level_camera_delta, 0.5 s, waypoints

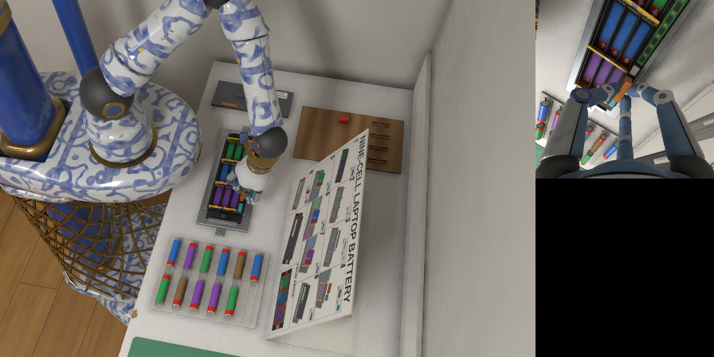R -32 1164 694, -21 97 10, 96 23 -16, 10, tips 0 -15 147, 9 7 146, -10 7 145. Base. Camera 1213, 2 85 53, 100 -2 0

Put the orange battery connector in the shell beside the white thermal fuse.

R501508499500500502490t500504498i497497498m502497499 B500500500
